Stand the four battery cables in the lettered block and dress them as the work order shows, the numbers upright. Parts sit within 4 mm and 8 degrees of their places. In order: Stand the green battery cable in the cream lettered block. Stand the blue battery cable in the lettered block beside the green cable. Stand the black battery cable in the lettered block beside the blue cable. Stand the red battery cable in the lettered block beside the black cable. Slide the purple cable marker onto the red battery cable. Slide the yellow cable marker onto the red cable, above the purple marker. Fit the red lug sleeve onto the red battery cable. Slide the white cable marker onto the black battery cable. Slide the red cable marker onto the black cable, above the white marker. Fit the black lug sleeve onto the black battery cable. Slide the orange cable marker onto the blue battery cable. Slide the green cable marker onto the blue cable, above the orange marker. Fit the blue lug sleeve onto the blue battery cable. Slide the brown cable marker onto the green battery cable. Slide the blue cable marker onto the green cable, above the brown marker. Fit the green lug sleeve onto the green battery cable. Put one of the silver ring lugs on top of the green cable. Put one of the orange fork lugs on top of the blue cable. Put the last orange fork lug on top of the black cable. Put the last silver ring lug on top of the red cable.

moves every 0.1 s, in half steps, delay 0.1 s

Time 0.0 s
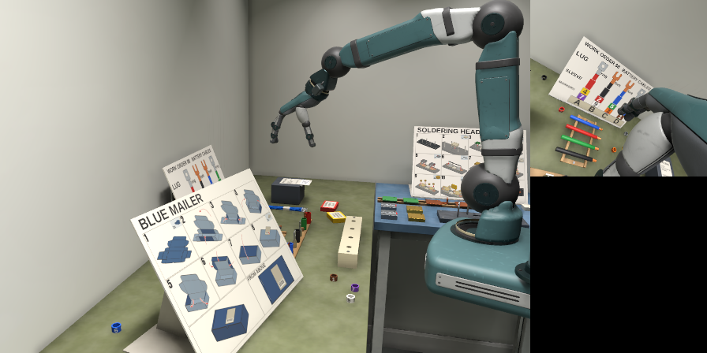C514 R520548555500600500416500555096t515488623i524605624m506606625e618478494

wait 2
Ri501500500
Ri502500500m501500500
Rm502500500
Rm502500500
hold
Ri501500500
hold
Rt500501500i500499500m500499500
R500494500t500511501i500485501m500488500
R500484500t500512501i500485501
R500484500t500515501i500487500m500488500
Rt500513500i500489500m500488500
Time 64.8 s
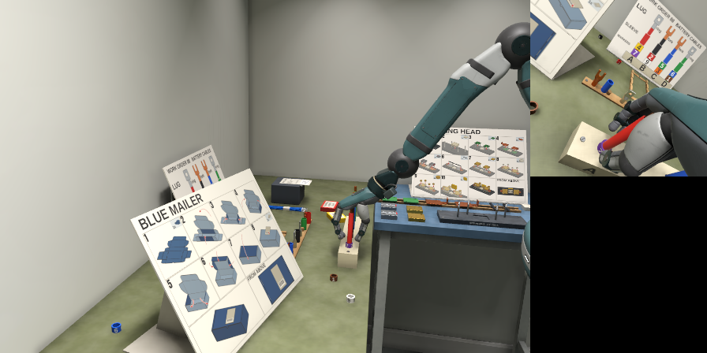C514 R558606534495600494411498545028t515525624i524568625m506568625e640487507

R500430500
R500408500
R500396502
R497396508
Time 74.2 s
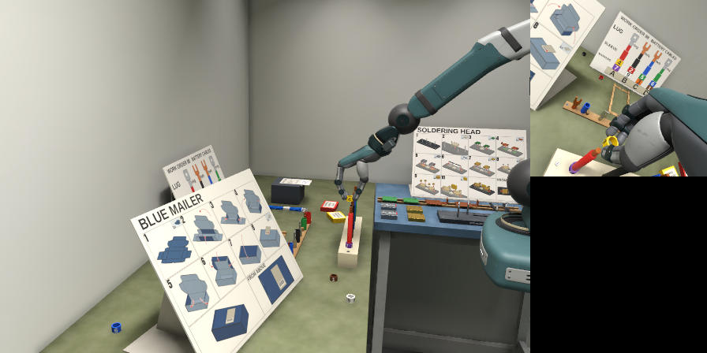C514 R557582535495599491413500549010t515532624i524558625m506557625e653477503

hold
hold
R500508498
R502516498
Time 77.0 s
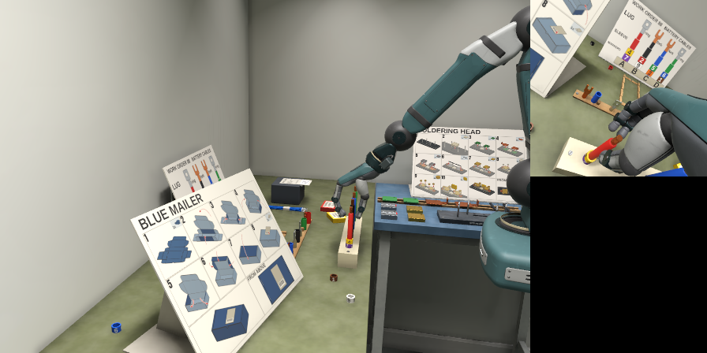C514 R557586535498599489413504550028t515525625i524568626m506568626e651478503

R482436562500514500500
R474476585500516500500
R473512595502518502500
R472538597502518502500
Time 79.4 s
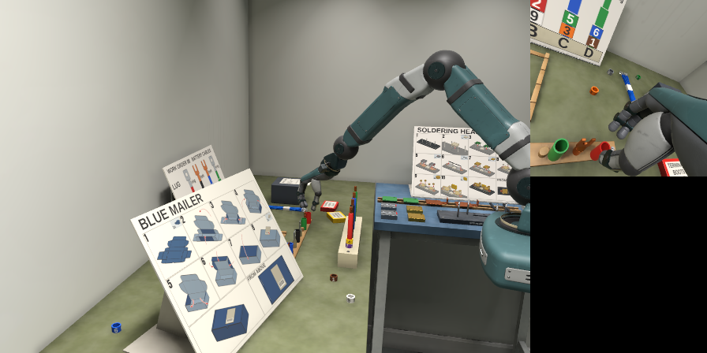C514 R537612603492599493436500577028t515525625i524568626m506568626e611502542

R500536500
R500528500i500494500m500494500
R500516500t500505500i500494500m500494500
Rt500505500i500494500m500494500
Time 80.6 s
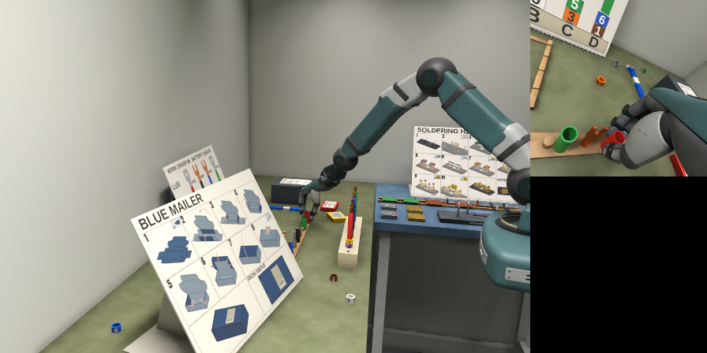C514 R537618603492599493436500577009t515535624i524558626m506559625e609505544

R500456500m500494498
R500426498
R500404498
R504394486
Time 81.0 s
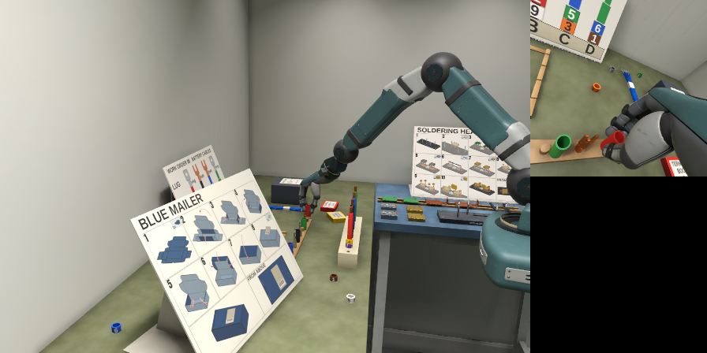C514 R537604603492599493436500577009t515535624i525558626m506559625e614498539

R509398473500498500500
R516410448500494500500
R521426426500492500500
R527446411498490500500
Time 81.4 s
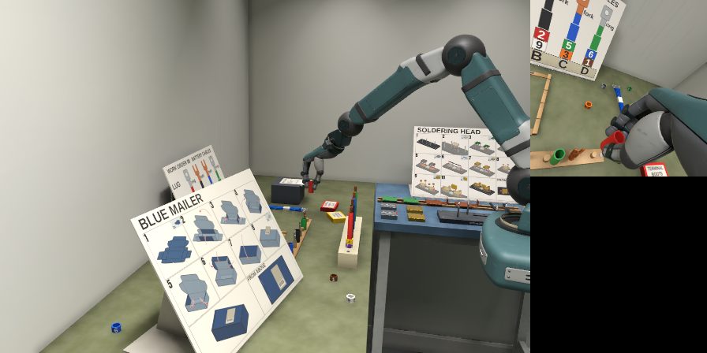C514 R540585593491599494434499575009t515535624i525558626m506559625e624488528

R528462401498488498500
R528476397498486498500
R529484393500486500500
R529488391500484500500
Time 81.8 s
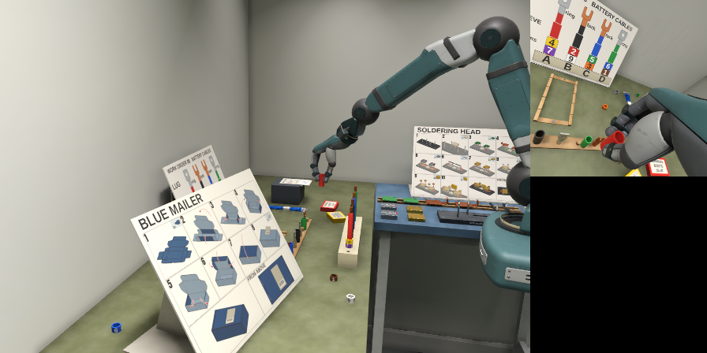C514 R547579572492599493427499568009t515535624i525558626m506559625e636481516

R529490391498484500500
R529492391498482498500
R527492390498480498500
R527492392498480500500
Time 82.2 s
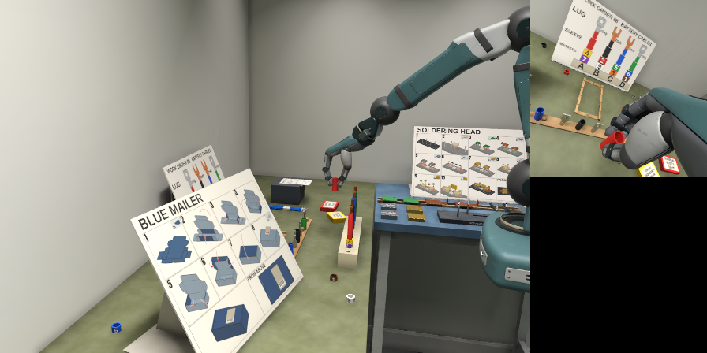C514 R553577550494599492419500559009t515535624i525558626m506559625e648478505

R526496398498480500500
R519510424498484500500
R510522453498490500500
R501518478
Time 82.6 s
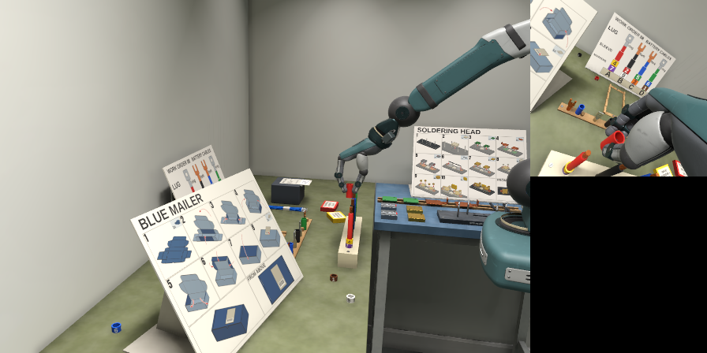C514 R558577536494599491413499550009t515535624i525558626m506559625e656477501

hold
R498502496
hold
hold
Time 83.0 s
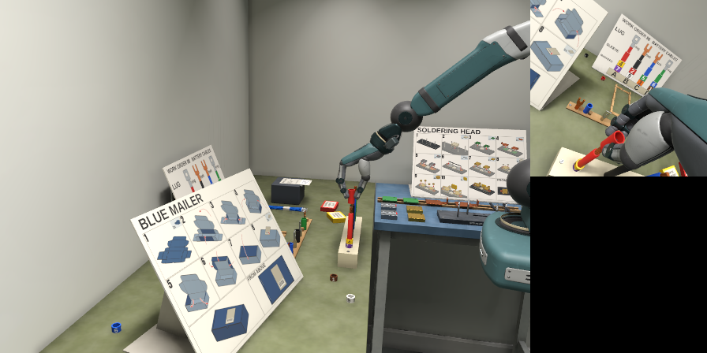C514 R558579534494599491413500549009t515535624i525558626m506559625e655477502

R500506498500498500500
R502514496
R500518496500498500500
R500520498
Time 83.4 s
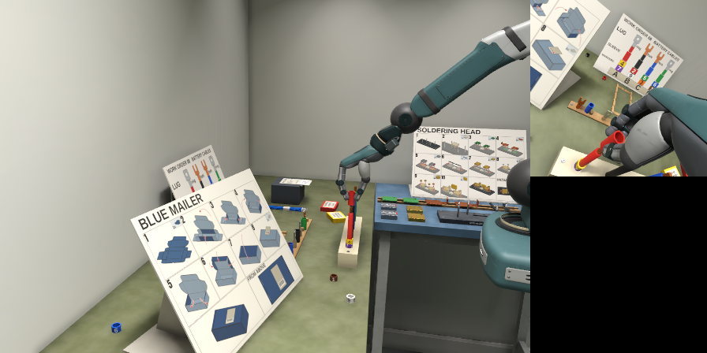C514 R558581533495599491412500548009t515535624i525558626m506559625e654477502

R500522500502498500500
R500528500t502511496i498494498
R500540500502498500500
R500552500504496500500
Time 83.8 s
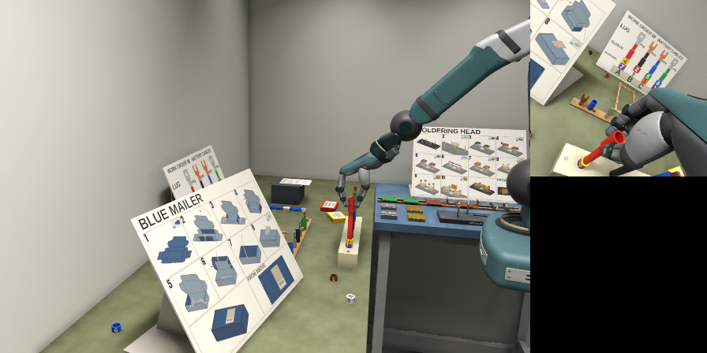C514 R558586533495600492412499547009t516535624i524558626m506559625e650478504

R500562500504496500500
R500568500504496500500t501509498i499495499m500496498
R500558500504496500500t500503499i500498499m500499499
R500542500t500499500i500501500m500501500
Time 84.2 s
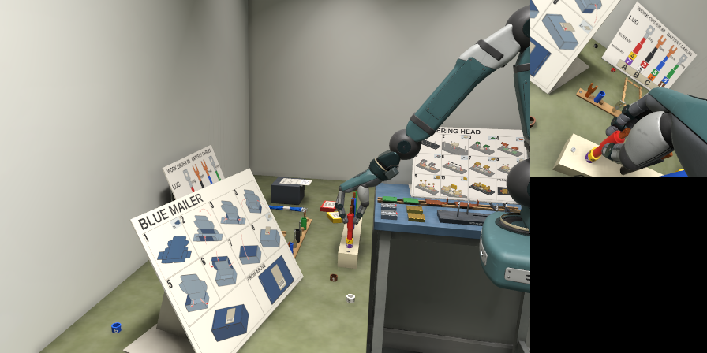C514 R558601534495600494410498544010t516534624i524559626m506559625e638479508

R502522500t500497500i500503500m500503500
Rt500495500i500505500m500505500
Rt500491500i500510500m500510500
R500500500t499494500i500508500m500507500
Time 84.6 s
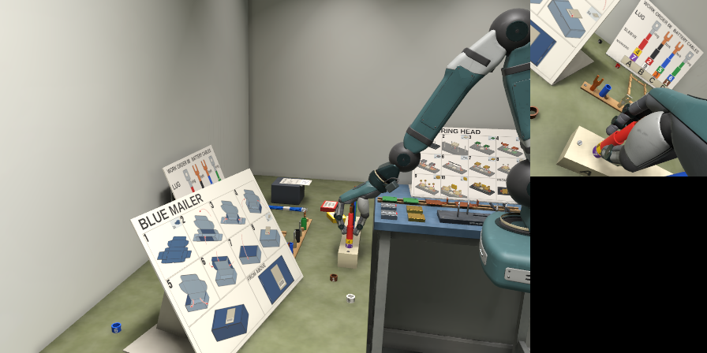C514 R558603534495600495410497544017t516530624i524562626m506563625e636480509

Ri499505500
Ri499501500
R500496500
R500478500
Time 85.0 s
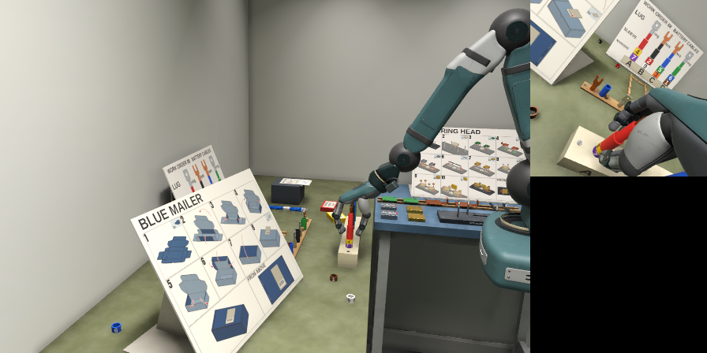C514 R558603534495600495410497544029t515525624i523569626m506569625e636480509

R500454500
R500424500
R500402500
R500390498
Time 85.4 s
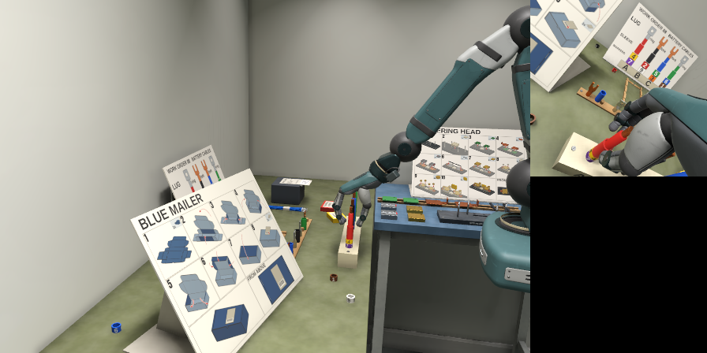C514 R558592534494600495410497544029t515525624i523569626m506569625e649478504

R499392492500498500500
R494412467500492500500
R489444440498484500500
R485494420498480500500
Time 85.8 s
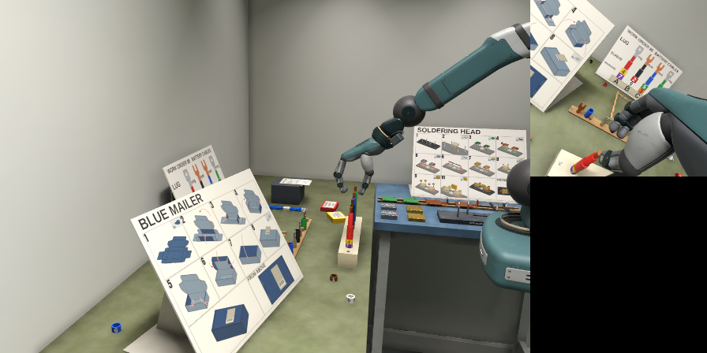C514 R557571527494600494408497539029t515525624i523569626m506569625e662478499

R483538409498478500500
R483566409496476498500
R482576411496478498500
R484580412496478500500
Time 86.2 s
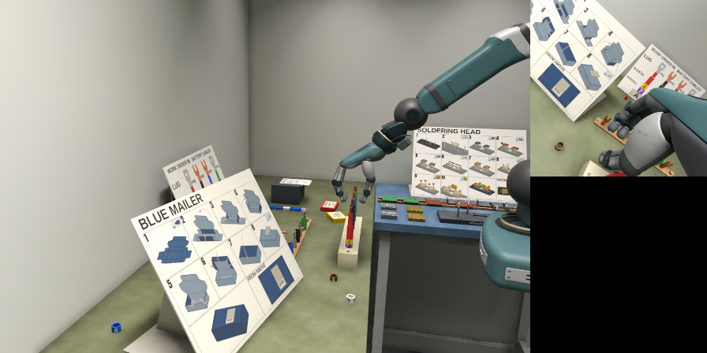C514 R554581510497600492403499524029t515525624i523569626m506569625e655477502

R486582412498478500500
R486582414498480500500
R486580414496480500500
R486580416498482500500
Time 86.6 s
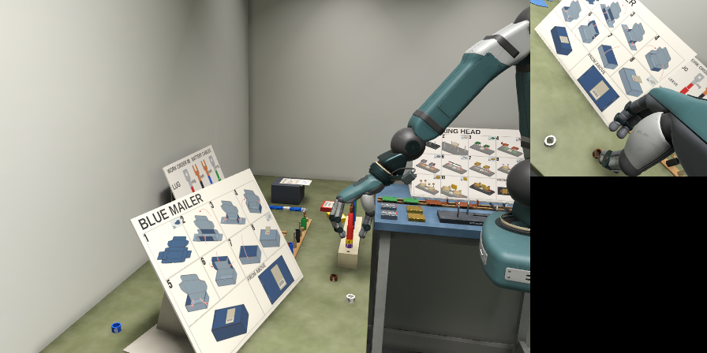C514 R551596495499600491401500511029t515525624i523569626m506569625e638479501

R489576424498482500500
R492566445498488500500
R498550470
R500528486498498502500
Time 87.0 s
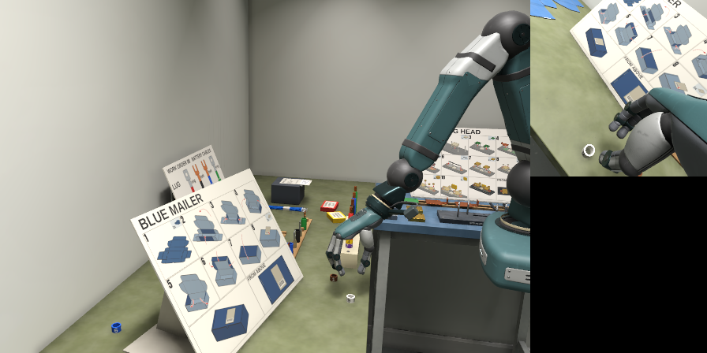C514 R549611482501599490400501500029t515525624i523569626m506569625e623484497

hold
hold
hold
R500512500
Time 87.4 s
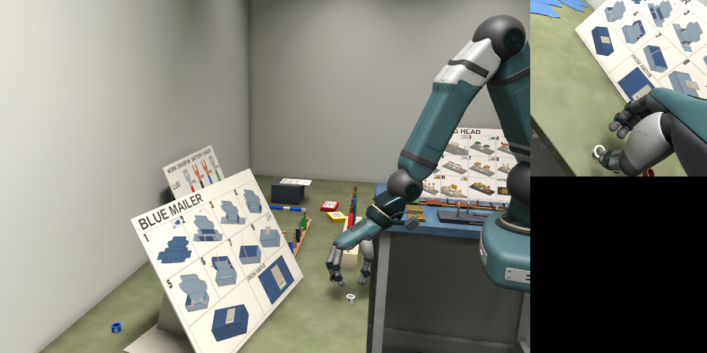C514 R549612481500599489400500500029t515525624i523569626m506569625e622484497

R500524500
R500534500
R502538500t500505500i500494500m500495500
R502534500
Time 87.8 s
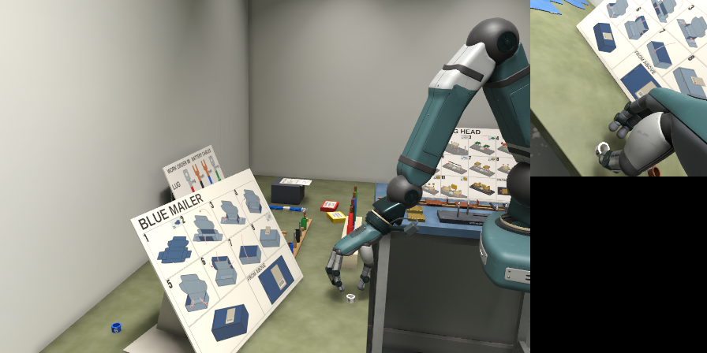C514 R549618481500599489400500500028t515525624i523569626m506569625e615488496

R500528502t500505500i500493500m500495500
Rt500504500i500493500m500495500
R500504500t500504500i500493500m500495500
R502502500t500504500i500493499m500496500
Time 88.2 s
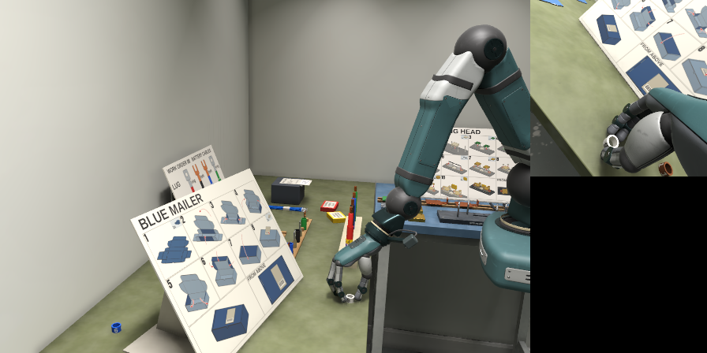C514 R549622481500599489400500500014t515531624i524559626m506561625e612489495

Rt500499500i500498499m500495500
Rt500503499i500497499m500499500
Rt501508498i499496499m500499500
Rt501513496i499494498m500498498
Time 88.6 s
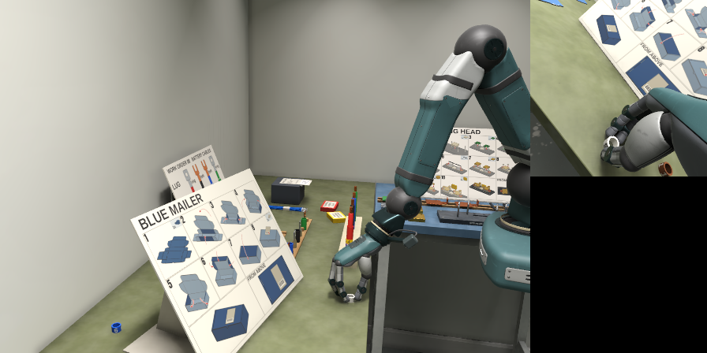C514 R549622481499599489400499500012t515531625i524557626m506559625e612489495

Rt501513496i499493498m500497498
R500498500m500496498
R500482500
R502460504t501511497
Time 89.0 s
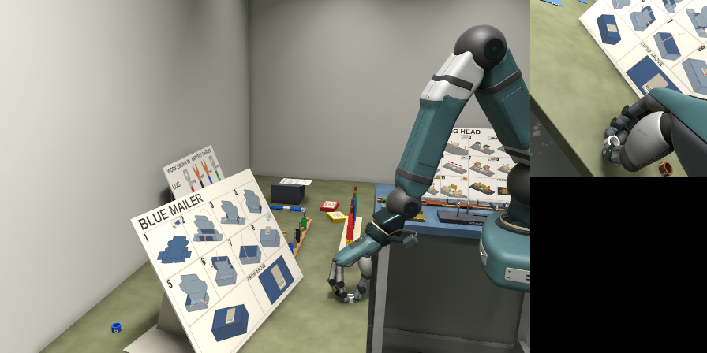C514 R549622481500599489400500500010t515533624i525557626m507560625e613489496

R504434515500504500500i498492497
R505416529500508498500
R507412545500512498500
R511418562500516500500
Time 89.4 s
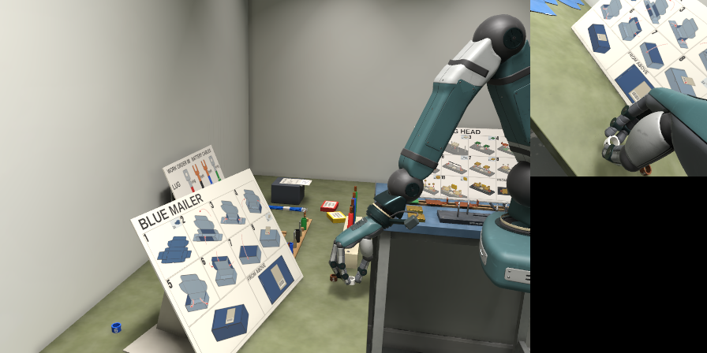C514 R550605487500599489400500505010t515533624i525556626m507559625e630481499

R513428576500520500500
R514436584500522500500
R515446592500524500500
R517452597500526500500
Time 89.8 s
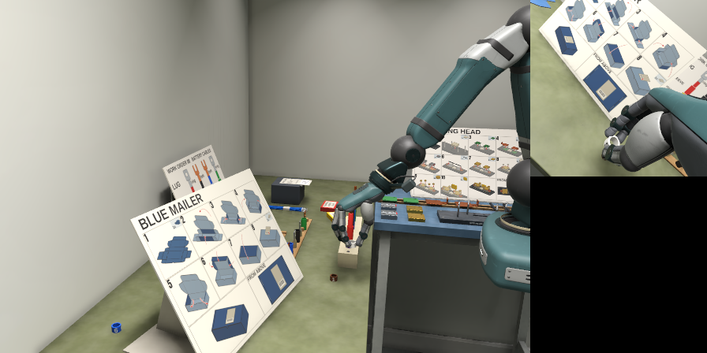C514 R552593500498599489402500518010t515533624i525556626m507559625e646478502

R518456601500526498500t503511497i498493498
R518458603502526498500
R518458603502528500500
R516458603500528500500
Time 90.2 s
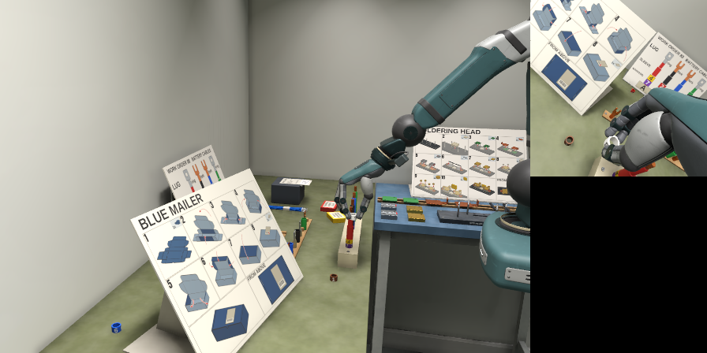C514 R556584520496599490407500537010t516533624i524557626m507559624e655477502

R518460603500528500500
R518468605502526498500
R518488603502526498500
R517510593502522500500
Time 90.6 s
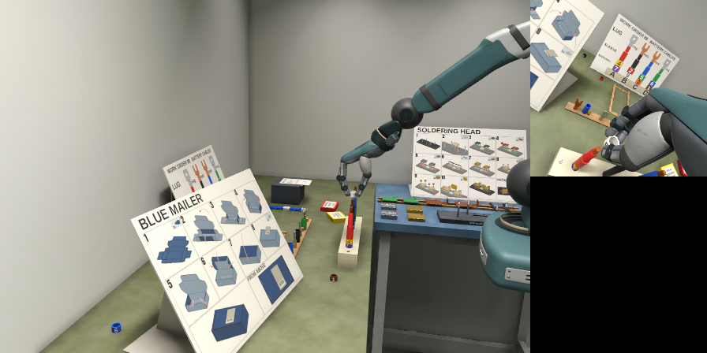C514 R559576540494599491416500554010t516533624i524557626m507559624e656477501

R513528562502516500500
R508534533
R504524515
R501510506
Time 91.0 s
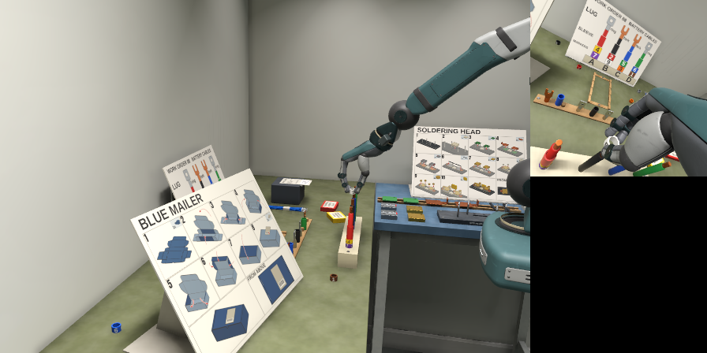C514 R561581550493599492421500562010t516533624i524557626m507559624e651478504

hold
hold
R502508502500502500500
R506516503
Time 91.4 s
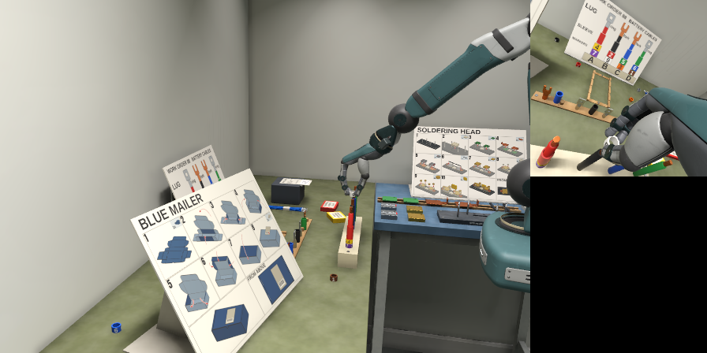C514 R562583551493599492422500562010t516533624i524557626m507559624e651478504

R504520502500502500500
R502520502500502502500
R500524502
R502532500500502502500
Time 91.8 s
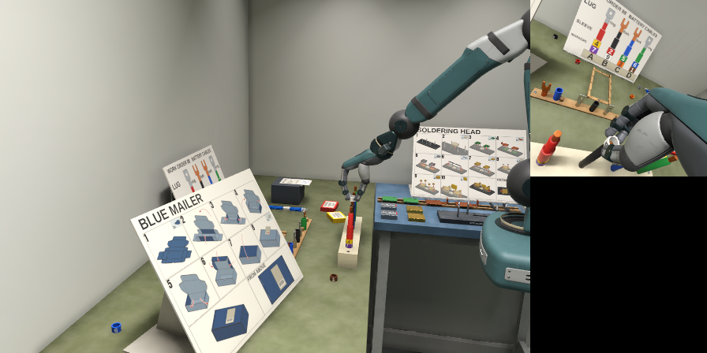C514 R562587551492599492422499563010t516533624i524557626m507559624e648478506

R502544500498504502500
R500558500498504502500
R500570500500504504500
R502574500500504504500t501509498i499494498m499497500
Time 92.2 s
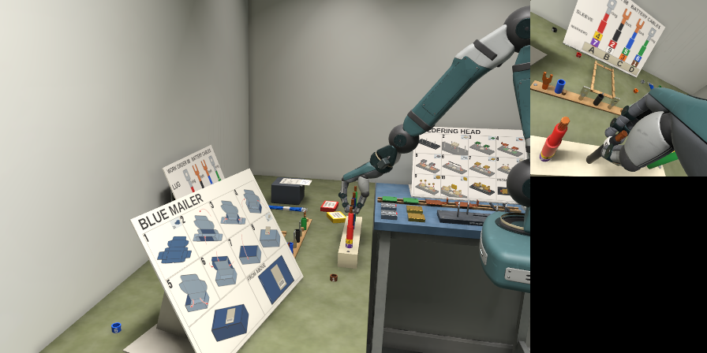C514 R562598551491599491424499565010t516533624i524557626m507559624e640479511

R502562500500504504500t500503499i500498499m500499500
R502546500t500499500i500501500m500501500
R500524500500502502500t500497500i500503500m501503499
Rt500495500i500505500m500505500
